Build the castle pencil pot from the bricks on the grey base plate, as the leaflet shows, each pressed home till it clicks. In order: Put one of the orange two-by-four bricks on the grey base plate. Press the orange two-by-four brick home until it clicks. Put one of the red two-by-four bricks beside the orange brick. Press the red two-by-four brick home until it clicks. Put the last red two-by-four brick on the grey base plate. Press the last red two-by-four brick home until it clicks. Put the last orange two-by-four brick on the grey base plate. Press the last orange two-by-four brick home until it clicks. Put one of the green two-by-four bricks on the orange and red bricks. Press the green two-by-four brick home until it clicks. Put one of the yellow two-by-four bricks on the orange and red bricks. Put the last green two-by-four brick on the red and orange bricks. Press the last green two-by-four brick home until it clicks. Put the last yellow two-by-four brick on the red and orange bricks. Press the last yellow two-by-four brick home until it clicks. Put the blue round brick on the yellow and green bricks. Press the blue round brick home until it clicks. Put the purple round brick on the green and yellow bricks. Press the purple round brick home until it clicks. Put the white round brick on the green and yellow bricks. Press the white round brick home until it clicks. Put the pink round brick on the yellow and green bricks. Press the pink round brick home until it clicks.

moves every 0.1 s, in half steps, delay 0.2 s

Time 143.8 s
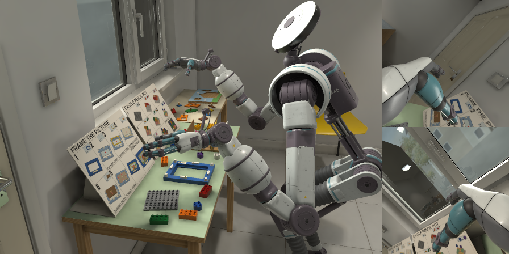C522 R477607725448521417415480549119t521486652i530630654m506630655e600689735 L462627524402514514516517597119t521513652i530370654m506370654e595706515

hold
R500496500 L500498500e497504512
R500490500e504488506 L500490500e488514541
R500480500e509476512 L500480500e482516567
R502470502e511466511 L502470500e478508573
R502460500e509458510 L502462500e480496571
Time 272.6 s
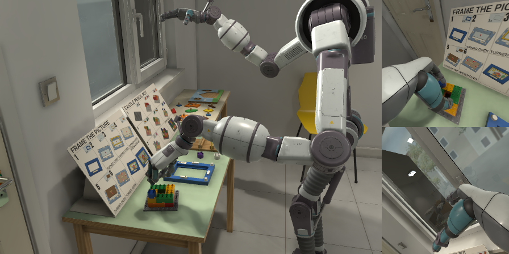C522 R477538725448521417415480548119t521486652i530630654m506630655e614607735 L467665536487594531582493557036t521481653i522403655m508445593e603621486

L546498618500540504500e500492492
L550504615500542502500
L548502618500542502500
L549498620500542504500
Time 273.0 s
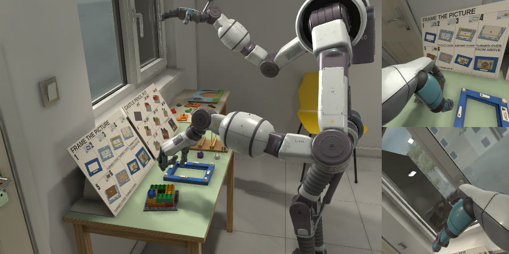C522 R477539725448521417415481548119t521486652i530630654m506630655e614607735 L479665560493594532595496531038t521482653i522402655m508445593e603619485

L548502618502542504500
L548502618502542504500e470498504
L548500618502542504500e462498508
L548502618502540502500e459504516
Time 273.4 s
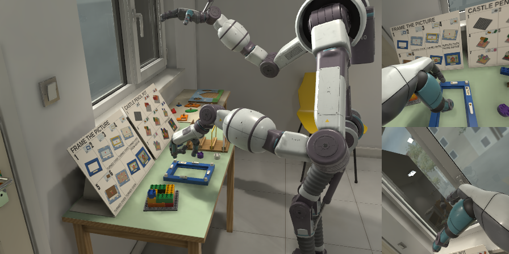C522 R477539725448521417415480548119t521486652i530630654m506630655e614607735 L489665584500595532600499502038t521482653i522402655m508445593e598620486

L546510616502540502500
L546524612502540502500
L537542592504538504500
L526556565504532502500
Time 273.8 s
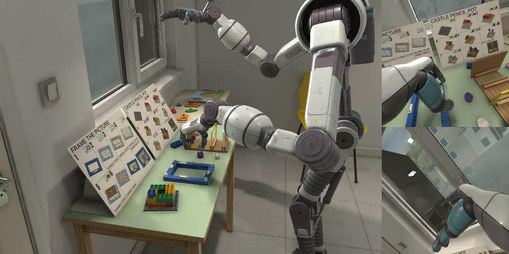C522 R477538725448521417415480548119t521486652i530630654m506630655e614607735 L500667608507595531597501474038t521482653i522402655m508445593e590622491

L512552531504520500500
L503536510
L500520500502502500500
L500510500
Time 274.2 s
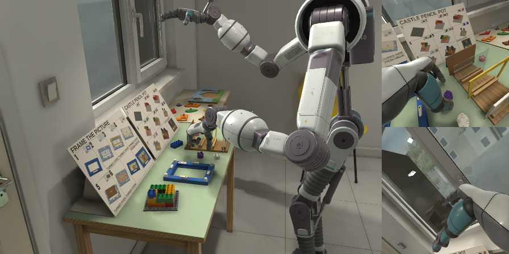C522 R477539725448521417415481548119t521486652i530630654m506630655e614607735 L506676619512594531590503456038t521482653i522402655m508445593e587623494

hold
hold
L500502500
hold
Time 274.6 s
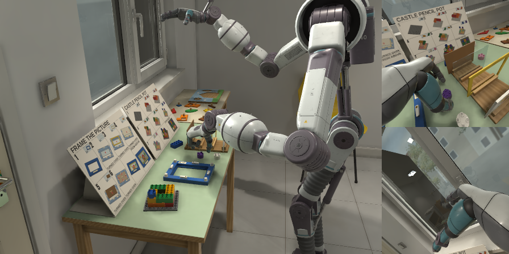C522 R477538725448521417415480548119t521486652i530630654m506630655e614607735 L506678619512594531590503456038t521482653i522402655m508445593e587623495

L500502500t500496500i499502500
L498510498t500493500i500505500
L498520498500500502500t500490500i500508500
L498528498t500489500i501510500
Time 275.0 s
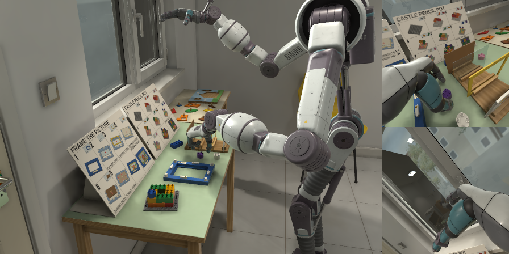C522 R477538725448521417415480548119t521486652i530630654m506630655e614607735 L506679619512594531590503456034t521479653i521403655m508445593e587624495

L500530498t500490500i501511500
L500524500t500491500i501512500
L500516500t500502500i500502500
L500508500t501496499i501506499m500500498
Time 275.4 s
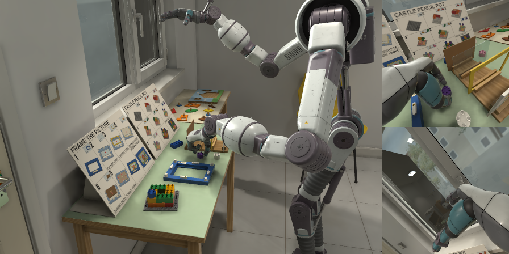C522 R477539725448521417415480548119t521486652i530630654m506630655e614607735 L505684619511594531590504456016t521467653i523416655m508446593e589625496

Lt501491497i502510497m500501496
Lt501485497i502515496
Lm500500496
Lm500500496
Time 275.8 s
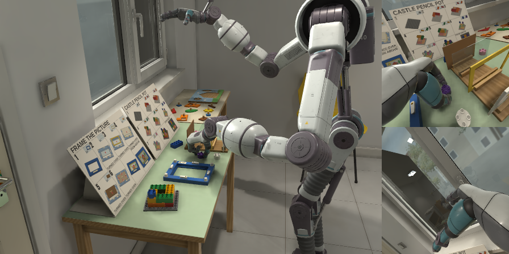C522 R477539725448521417415480548119t521486652i530630654m506630655e614607735 L505685619511594531590504456013t522466652i524419654m508446590e589625496

Li502512497m500500496
Lm500500496
Lm500500496
hold
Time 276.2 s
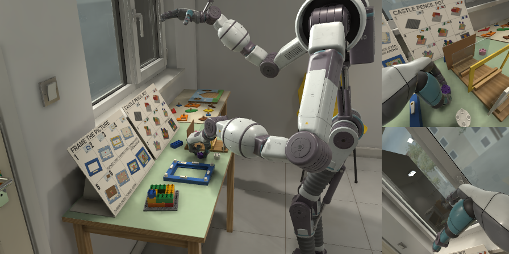C522 R477538725448521417415480548119t521486652i530630654m506630655e614607735 L505685619511594531590504456013t521466653i523419654m509446585e589625496

L500496500m500500496
L500478500500498500500
L498456494500492500500
L487428475500478500500m500498498
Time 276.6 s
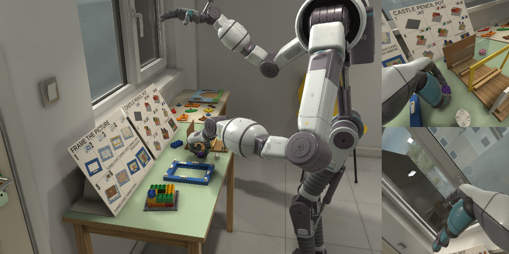C522 R477539725448521417415480548119t521486652i530630654m506630655e614607735 L505684619511594531590504456013t521466653i523419654m509446580e589625496

L475412451500466500500
L462422426500458500500
L451444405500456500500
L444468391498456500500
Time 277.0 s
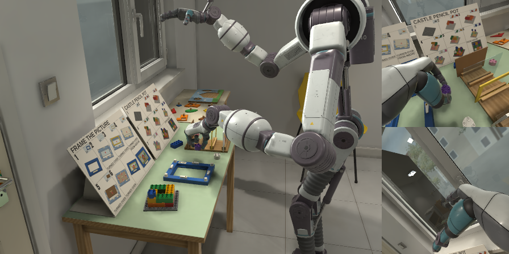C522 R477538725448521417415480548119t521486652i530630654m506630655e614607735 L500668610504594534597504476014t521466653i523419654m509444578e594625494

L440480387498456500500e528498491
L438490387498456500500e524504499
L438496387498456500500e522510507
L440502385498454500500e519516513
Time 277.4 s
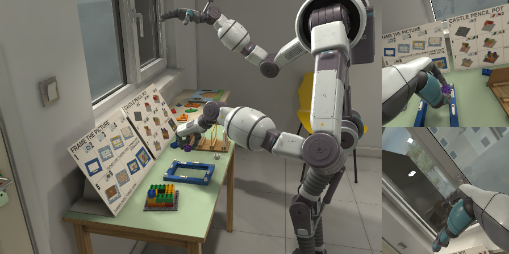C522 R477538725448521417415480548119t521486652i530630654m506630655e614607735 L487663588494594534600504507014t521466653i523419654m509444578e600625492

L440500385498454502500e511516517
L440502385498454502500e503516522
L438500385496454500500e493516524
L438502385496454500500e483516527
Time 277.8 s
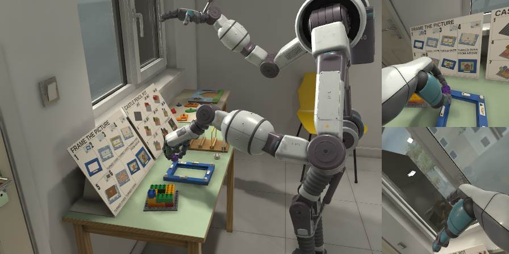C522 R477539725448521417415480548119t521486652i530630654m506630655e614607735 L474663565484594531593504538014t521466653i523419654m509444578e603628494

L440506389498456500500e477516527
L449520407498462500500e480518529
L460534430498470500500e484518529
L478540461496482502500e493514522
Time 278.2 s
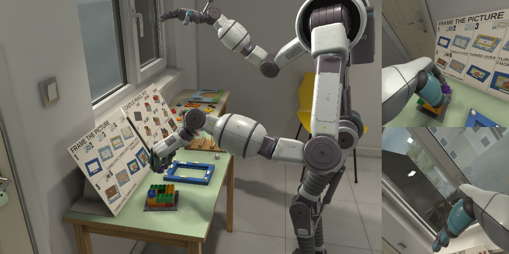C522 R477539725448521417415480548119t521486652i530630654m506630655e614607735 L461664543477594525578503563014t521466653i523419654m509444578e600631499

L491532484496492502500
L500520498t502488497
hold
L500504500
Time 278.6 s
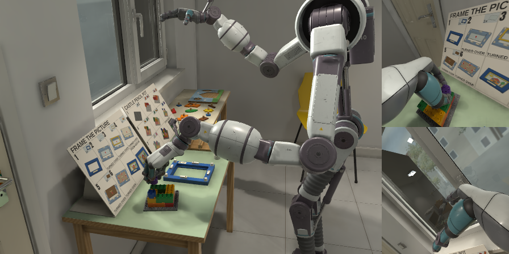C522 R477538725448521417415480548119t521486652i530630654m506630655e614607735 L458671538474594521572504569014t521466653i523419654m509444578e599633503

hold
hold
hold
hold
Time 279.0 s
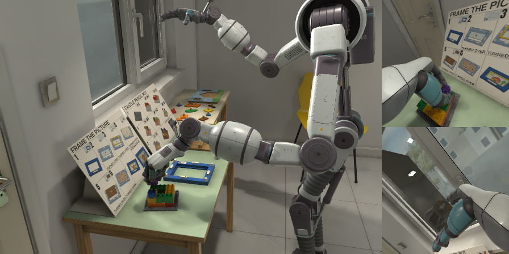C522 R477539725448521417415480548119t521486652i530630654m506630655e614607735 L458671538474594521572505569014t522466653i523419654m509444578e599633503

hold
L500498500
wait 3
L498504502500498500500
L496510502
L498514502500498500500
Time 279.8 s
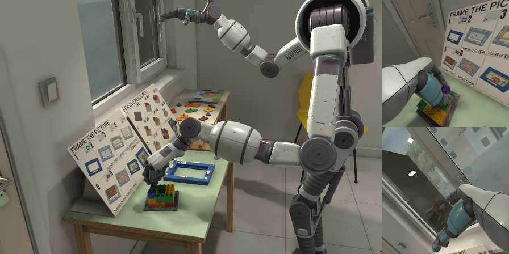C522 R477539725448521417415480548119t521486652i530630654m506630655e614607735 L458671538474594521572505569014t522466653i523419654m509444578e599633503

L500512500
L500510500
L500508500
L500508500
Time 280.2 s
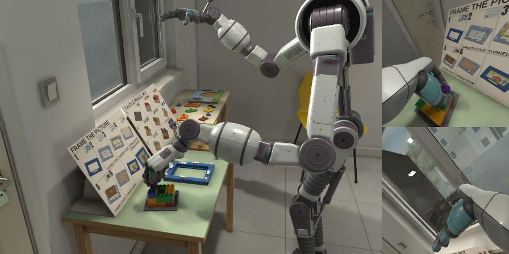C522 R477539725448521417415480548119t521486652i530630654m506630655e614607735 L458673538474594521571505570014t522466653i523419654m509444578e599634504

L500506500
L500506500
hold
hold
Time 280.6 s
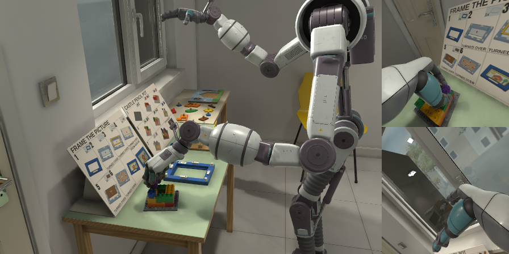C522 R477539725448521417415480548119t521486652i530630654m506630655e614607735 L458674538474594521571505570014t522465653i524419654m509444578e599634505

L500502500t501494499i500506499
L500500500t499500500i500501500
L498498500t500501500i500499500
L498496500t500501500
L500486500i500499500
L500474502t500501500i500499500
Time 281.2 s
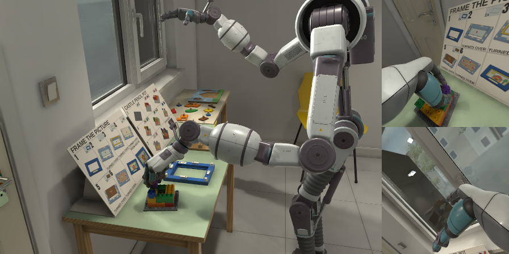C522 R477539725448521417415480548119t521486652i530630654m506630655e614607735 L457674538474594521571505570016t522467653i523417655m509444578e599634505

L502464502502500500500t500505500i499495500m500500501
L506466504504502496500t500507500i499494500m500501506
L515476513508504492500t500505500m500500507e495488484
L525492523511506487500m500500507
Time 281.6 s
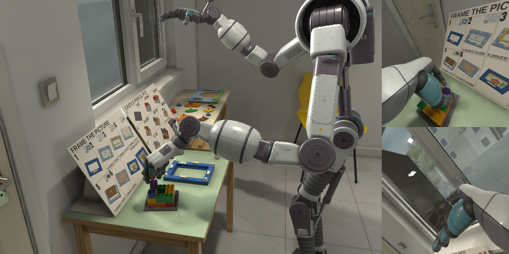C522 R477538725448521417415480548119t521486652i530630654m506630655e614607735 L458668539474594522572503570022t521471653i523413655m509444580e598633503

L525502523511506487500m500500507
L519508515509504489500m500500504
L508514508m500500503
L504518502502502498500m500500502
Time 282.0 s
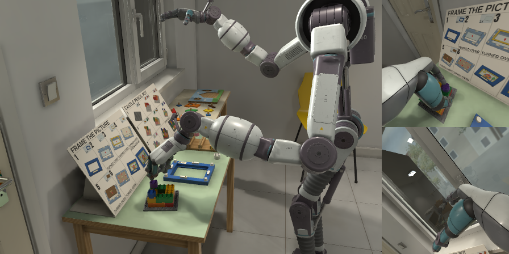C522 R477539725448521417415480548119t521486652i530630654m506630655e614607735 L463667543483594529574493567026t521474653i522410655m509445589e599632502

L502524500m500500502
L500528498m500500502
L500532500
L500536502i499498500m500501502
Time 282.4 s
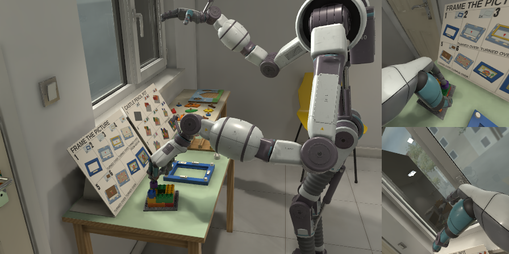C522 R478538725448521417415480548119t521486652i530630654m506630655e614607735 L463670543483594530574493567025t521474653i522412654m509445591e600632502

L502536504i499496501
L502532506
L502514506i498494502
L502494506i498494502e492494492
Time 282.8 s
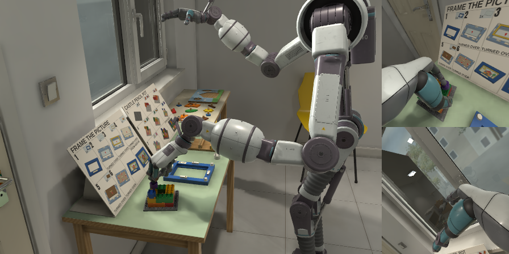C522 R478539725448521417415481548119t521486652i530630654m506630655e614607735 L463670542481594528574495567024t521474653i523413653m509446593e600633503

L500478504
L498466500i499496501
L498470500i500501499
Li500502499
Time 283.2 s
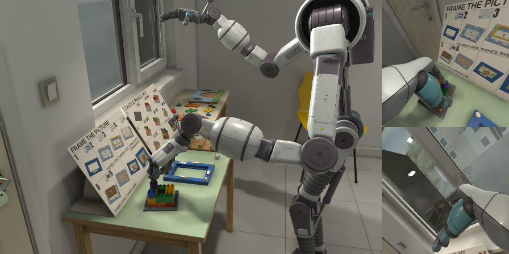C522 R477539725448521417415480548119t521486652i530630654m506630655e614607735 L463667543483594530574492566027t521474653i521407656m509446593e599632501

Li500503499
hold
Li500501500
hold
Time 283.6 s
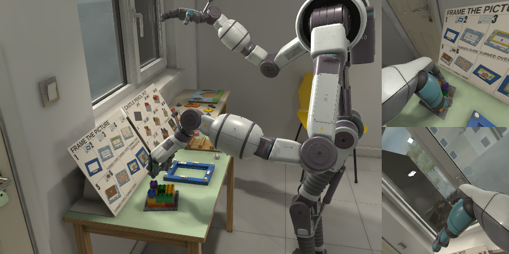C522 R477538725448521417415480548119t521486652i530630654m506630655e614607735 L463665543484594530574492566025t521474653i522410655m509446593e598631501

L504500506500504500500t500504500i500496500
L513498513498510498500t500508500i499493500
L530498534498522500500t500508500i499492500
L551498563498536502500e530484468
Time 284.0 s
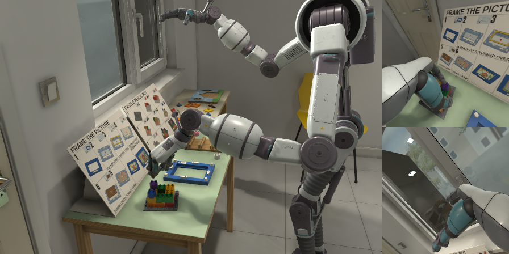C522 R477538725448521417415480548119t521486652i530630654m506630655e614607735 L465665544485594530576492564030t521477653i522407655m509446593e599631500

L569500584498546502500i500498500e538478460
L575500592498550502500e534476460
L575498594500552504500e528474462
L577504594500552504500e522472461
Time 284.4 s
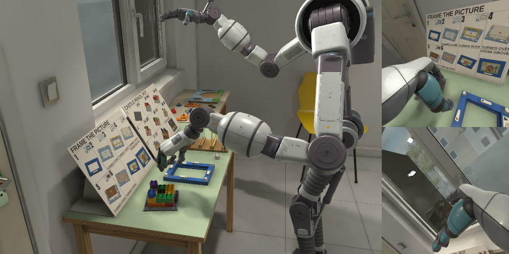C522 R477538725448521417415480548119t521486652i530630654m506630655e614607735 L477664559492595531592495540038t521482653i521402655m509446593e605627493

L575502594502552504500
L573502594502552502500
L573500594502552502500
L575502592502552502500
